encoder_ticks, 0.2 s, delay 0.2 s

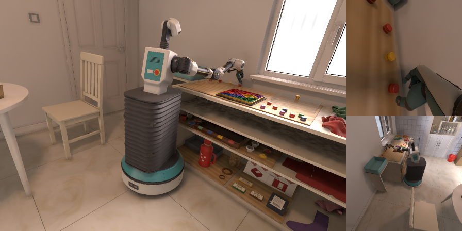R joints 84 23 41 19 -67 -55, 762 -495 860, 23 -42 -88, 90 44 2, 24, tips 15 20 125, 15 74 125, 6 44 74, -10 40 66, -21 39 60. Torso joints 160. Base. Camera -1127 -733 1215, 82 41 -40, 48 -88 7
3000,2312,2519,2260,1283,1428,24,15,20,125,15,74,125,6,44,74,-10,40,66,-21,39,60,160,0,0,2048

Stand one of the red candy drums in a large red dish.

2984,2311,2518,2265,1301,1428,24,15,19,125,15,74,125,6,44,73,-10,40,66,-21,39,60,160,0,0,2048
